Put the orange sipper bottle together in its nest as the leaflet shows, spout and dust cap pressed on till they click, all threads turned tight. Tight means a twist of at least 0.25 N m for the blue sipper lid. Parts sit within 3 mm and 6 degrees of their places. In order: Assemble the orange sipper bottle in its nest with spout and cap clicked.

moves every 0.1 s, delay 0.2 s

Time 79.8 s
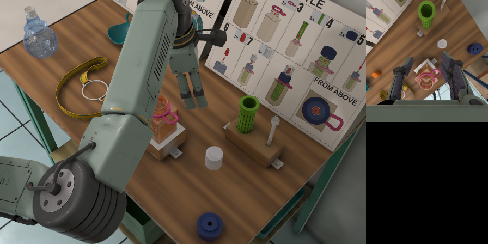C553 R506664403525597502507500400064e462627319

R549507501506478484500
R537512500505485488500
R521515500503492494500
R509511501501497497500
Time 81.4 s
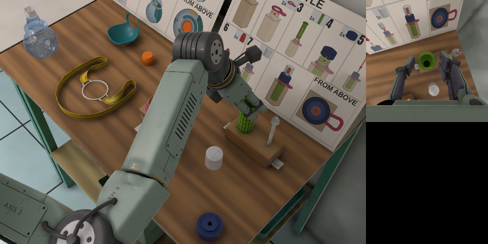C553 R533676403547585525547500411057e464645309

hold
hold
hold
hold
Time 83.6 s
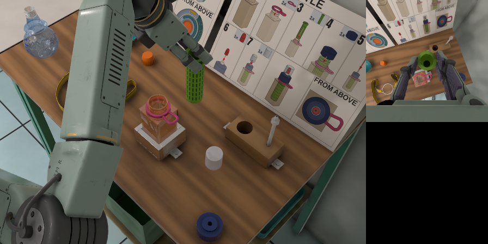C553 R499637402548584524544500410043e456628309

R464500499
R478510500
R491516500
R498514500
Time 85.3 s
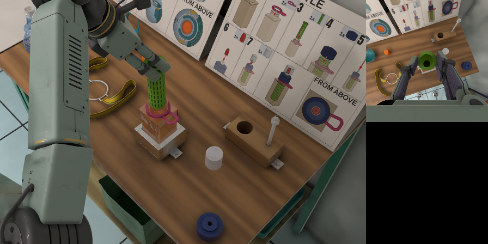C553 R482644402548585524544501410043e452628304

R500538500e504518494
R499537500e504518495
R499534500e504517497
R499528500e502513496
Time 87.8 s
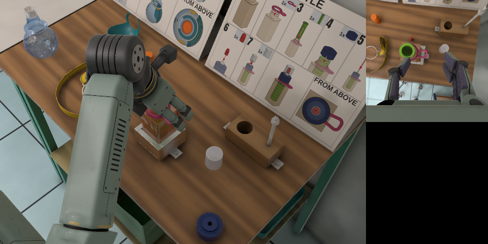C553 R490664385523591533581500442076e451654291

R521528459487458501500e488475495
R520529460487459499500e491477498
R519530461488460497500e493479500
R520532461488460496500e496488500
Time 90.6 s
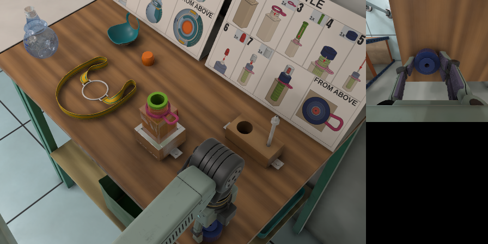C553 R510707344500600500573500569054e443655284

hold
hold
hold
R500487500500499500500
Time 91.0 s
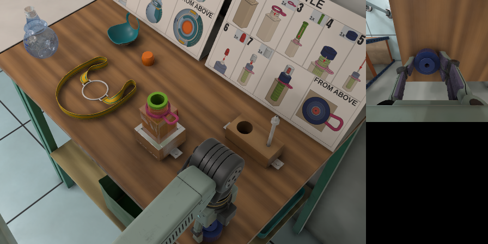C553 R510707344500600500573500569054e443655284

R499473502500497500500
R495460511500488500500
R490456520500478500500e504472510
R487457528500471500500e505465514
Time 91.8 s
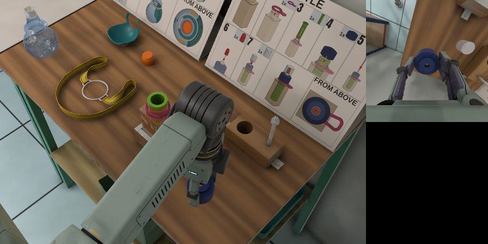C553 R504682357500600500534500594054e445641290

R480471542500465500500
R479473543500465500500
R478475545500465500500
R478478546500465501500
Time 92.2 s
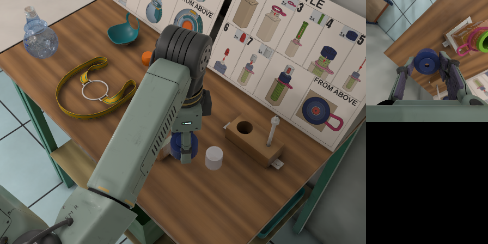C553 R496669374500600500483500599054e452637298

R479482546500467501500
R479490544500473500500e517493533
R481500539500481500500e513495528
R488510524501490500500
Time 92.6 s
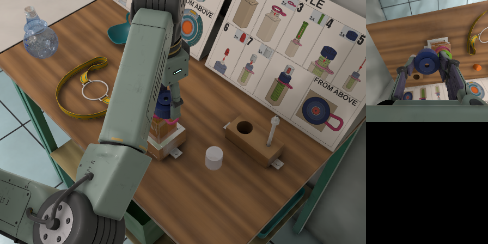C553 R487660393500600499439500579054e461634312

R495517511
R499514503
R500507500
R500502500500500500500
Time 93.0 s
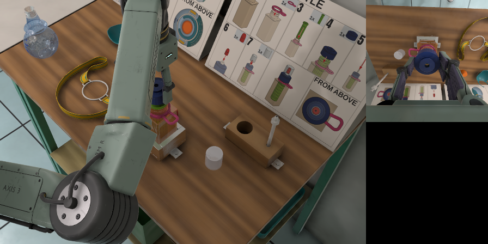C553 R483664402500600499429500570054e465634319

hold
hold
hold
hold
hold
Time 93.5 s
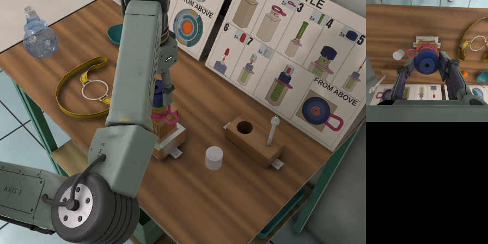C553 R483666402500600500429500570054e466635319

hold
R501503499
R501505499
R500507500
R500507500
hold
R500501500
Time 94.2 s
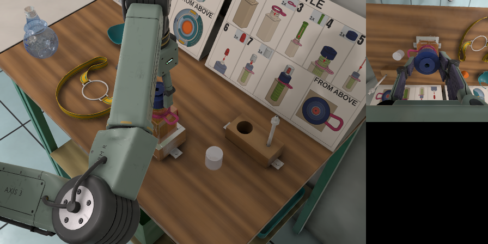C553 R483668402500600500429500571054e466636319

hold
hold
R500501500
R500502500
R500505500
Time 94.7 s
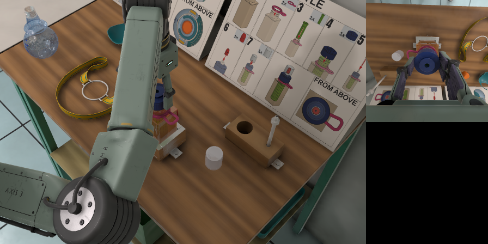C553 R483669402500600500429500570054e466636318

R500506500
R500507500
R500507500
hold
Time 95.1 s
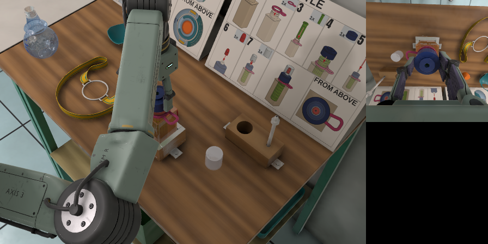C553 R483671402500600500429500570054e466637318

hold
R500502500500511500500
R500502500500525500500
R500502500500539500500
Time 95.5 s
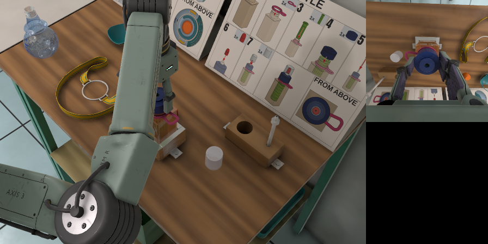C553 R483672402500600500430500571054e466638318

R500503500500551500500e488478496
R500503500500556500500
R500503500500558500500e491484498
R501503500500557500500e495491499
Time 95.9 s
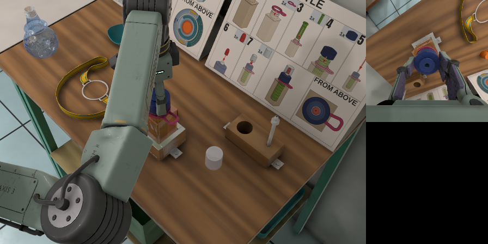C553 R483672402500600500483500598054e463632317

R501503500500557500500e500500499
R500502500500557500500e500501499
R500502500500557500500e501502499
R500503500500558500500e501503499
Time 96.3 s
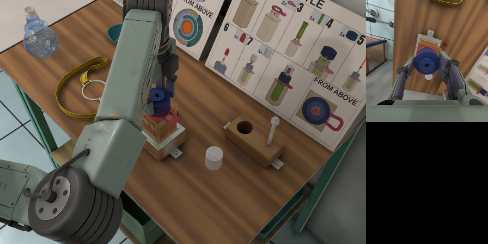C553 R483672402500600500560500580054e461627316

R500503500500558500500e500501499
R500502500500558500500e501502500
R500502500500557500500e500500499
R500502500500557500500e500501499
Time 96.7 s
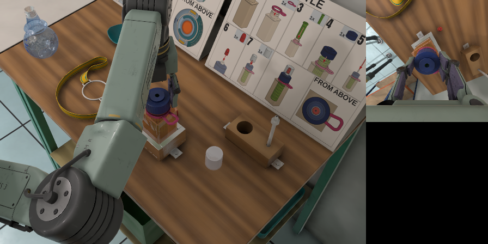C553 R483672402500600500599500510054e461628316

R500502499500557500500e501503499
R500502500500558500500e499500499
R500503500500557500500e499498500
R500502500500557500500e498496500
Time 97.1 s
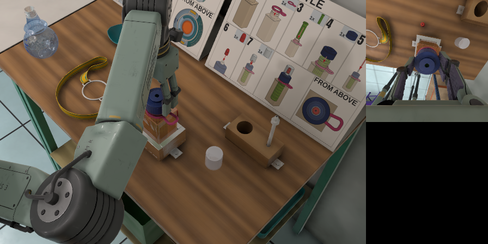C553 R483672402500600500575500434054e461628316

R500502500500559500500e501501500
R500502500500559500500e500500500
R500502500500557500500e500501500
R500502500500556500500e501502500
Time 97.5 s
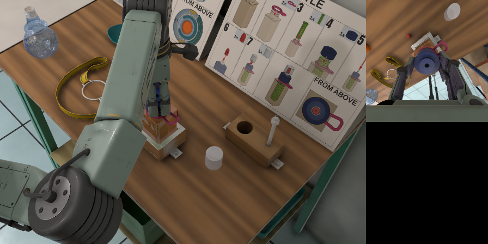C553 R483672402500600500502500400054e461627316

R500502500500557500500e500500500
R500502500500559500500e501502500
R499502500500557500500e498497499
R500502500500546500500
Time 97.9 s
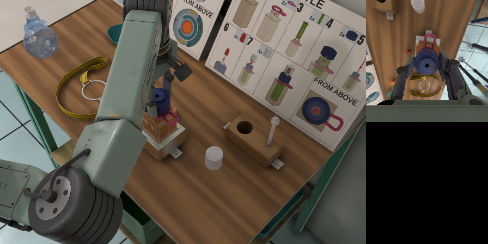C553 R483672402500600500429500430054e461627316

R500502500500535500500
R500502500500519500500
R500502500500507500500
hold
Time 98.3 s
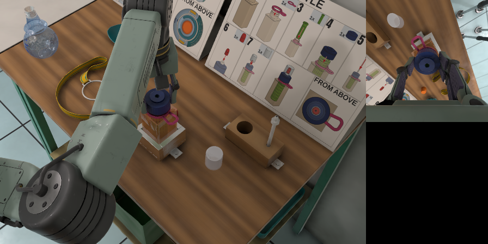C553 R483672402500600500402500482054e459624316

hold
R500502501500500500512
hold
hold
hold
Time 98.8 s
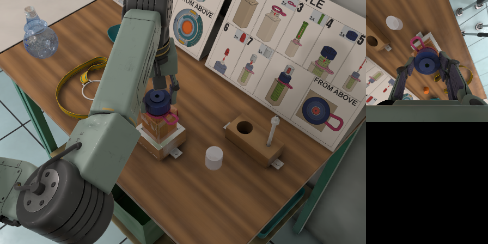C553 R483673402500600500401500484055e458623316

hold
hold
R500500500500495500500
R500499500500484500500
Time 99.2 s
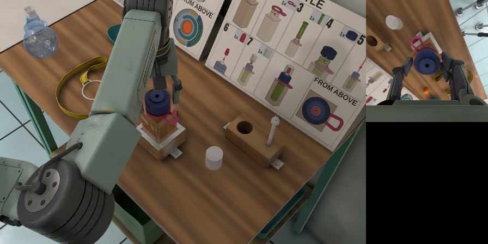C553 R483673402500600500401500484066e458623316

R500498500500470500500
R500498500500458500500e512521501
R500500500500449500500
R500501500500446500500
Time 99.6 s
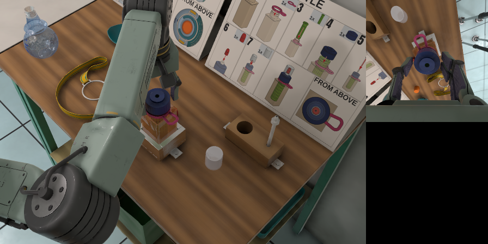C553 R483672402500600500410500456066e460626316

R500501500500447500500
R500500500500446500500e504508502
R500500500500447500500e501502501
R500499500500447499500e499497500
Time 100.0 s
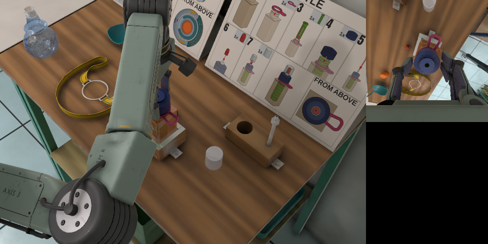C553 R483673402500600500466500406066e465635317

R500500500500447500500e501502501
R500500500500446500500e499498500
R500501500500447500500e501503500
R500500500500446500500e499498499
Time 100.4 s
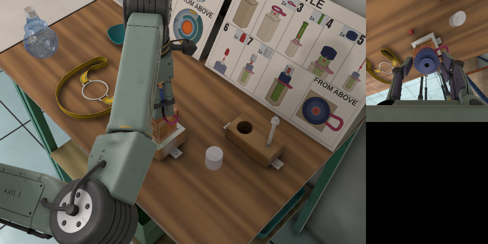C553 R483672402500600500541500409066e465636317

R500500500500446500500e501502500
R500499500500447500500e499498500
R500500500500447500500e501503500
R500500500500446500500e499498499
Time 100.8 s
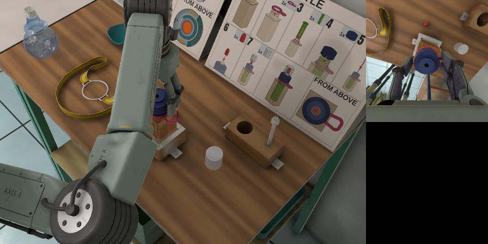C553 R483672402500600500593500464066e465636317

R500500500500446500500e501502500
R500500500500447500500e499498500
R500501500500447500500e501502500
R500500500500447500500e499498499
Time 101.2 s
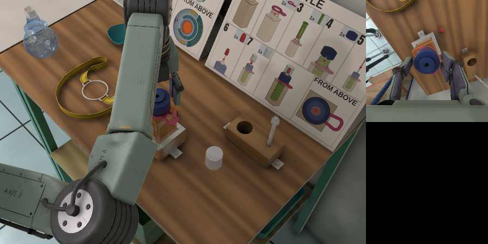C553 R483672402500600500592500540066e465636317

R500500500500446500500e501502500
R500500500500446500500e499498500
R500500500500447500500e501502501
R500500500500447500500e499498500
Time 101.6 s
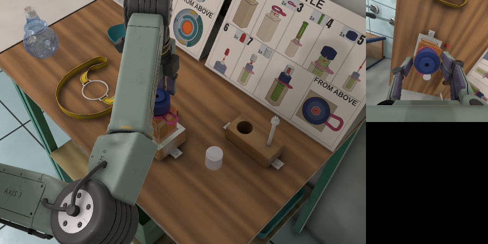C553 R483672402500600500537500593066e465636317

R500500500500451500500
R500500500500462500500e498495499
R500500500500477500478e495490498
R500500500500489500500
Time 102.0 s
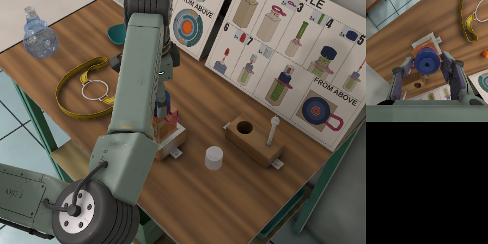C553 R483672402500600500468500595066e466637317

hold
R500500500500500500500
hold
hold
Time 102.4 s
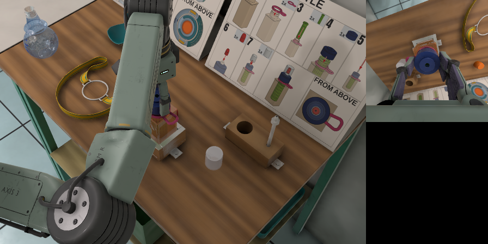C553 R483672402499600500454500589054e465635317

hold
hold
R500500500500506500500
R500500500500517500500
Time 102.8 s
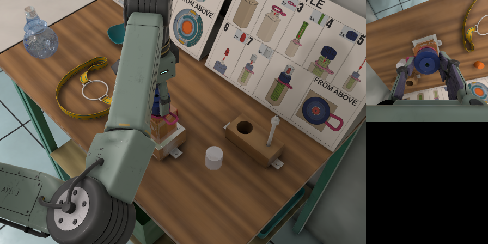C553 R483672402500600500454500589054e465634317

R500500500500532500500
R500500500500545500500
R500500500500554500500e492486498
R500500500500557500500e495491499
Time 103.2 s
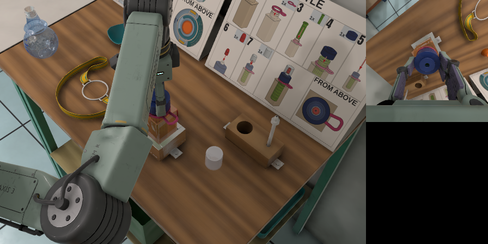C553 R483673402500600500484500599053e463632317

R500500500500557500500e499499499
R500500500500557500500e500500500
R500500500500557500500e500500500
R500500500500558500500e501502500
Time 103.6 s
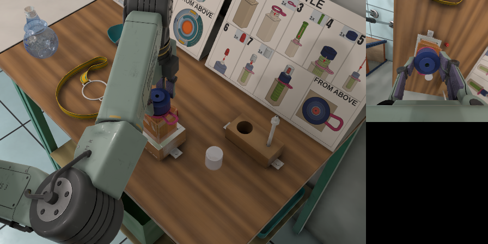C553 R483673402500600500561500579053e461628316

R500500500500557500500e499497500
R500500500500556500500e499498500
R500500499500557500500e498497500
R500500500500558500500e500501500
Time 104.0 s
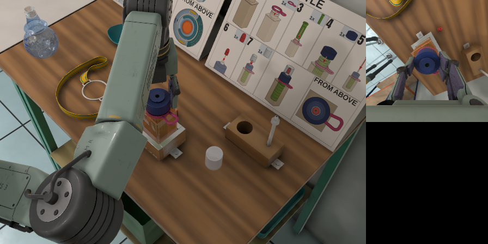C553 R483673402500600500600500509053e461628316

R500500500500557500500e501500501
R500500500499557500500e500499501
R500500500500557500500e501501501
R500500499500556500500e500500500
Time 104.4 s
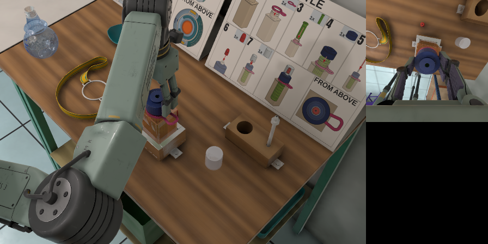C553 R483673402500600500581500441053e461628316

R500500500500557500500e501501501
R500500500500558500500e500500501
R500500500500557501500e500499501
R500500500500557501500e501501500
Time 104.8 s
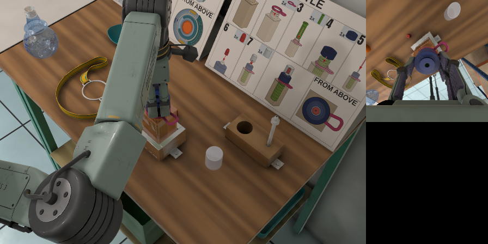C553 R483673402501600500512500401053e461628316

R500500500500552500500e500500500
R500500500500541500500e499498500
R500500500500528500500e500500500
hold
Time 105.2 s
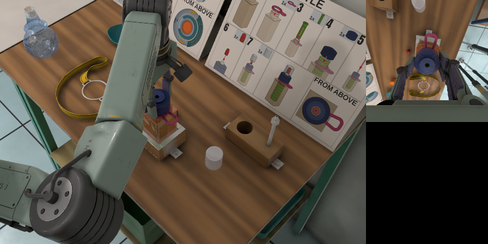C553 R483673402500600500434500425054e461628316

hold
hold
R499500500500503501512
hold
hold
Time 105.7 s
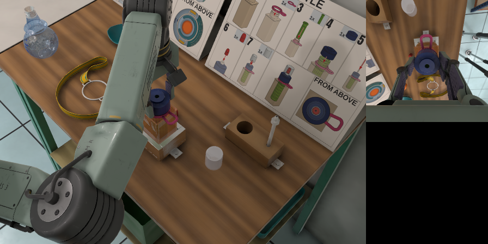C553 R483673402501600500422500437053e461628316

R500500500500501500500
hold
hold
hold
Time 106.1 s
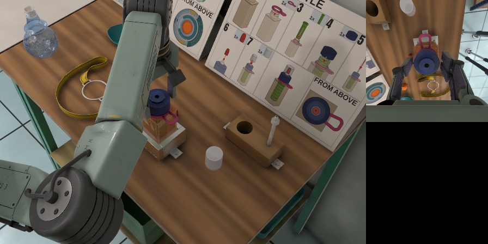C553 R483673402500600500421500439066e461628316

hold
R500489501
R501478500500499500470
R508475499499497499500
R518480496498494498500
R533485494495486495500
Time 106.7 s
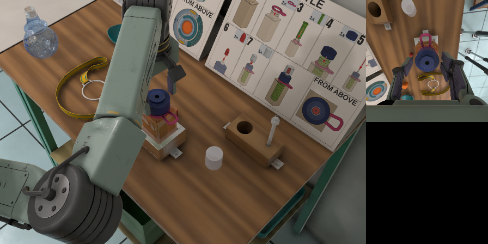C553 R483669402500600500421500439064e460626317

R545489492493477492500
R553491490492471490500
R554494490493470489500
R555496490494469487500
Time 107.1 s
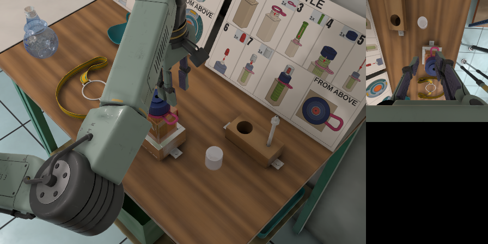C553 R496662400507600494434500424035e462624321

R554498491495469486500
R554500490497470485500
R554501491499470485500
R553504491500471486500
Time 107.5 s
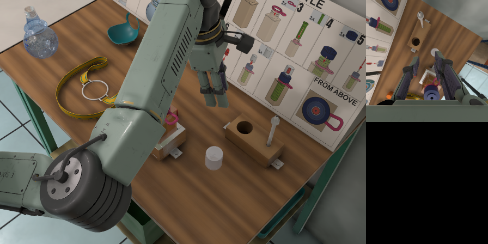C553 R518660396526596493473500404036e464627323

R551506491501474487500
R538511494501483491500
R524514496501492495500
R510511499
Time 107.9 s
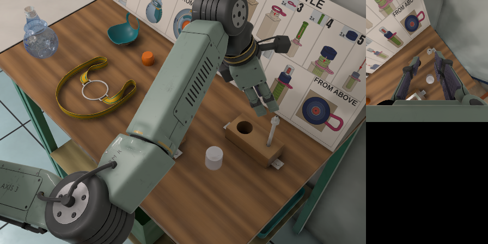C553 R537661392542591504509500400036e464634317

R504506499500499499500
hold
hold
hold
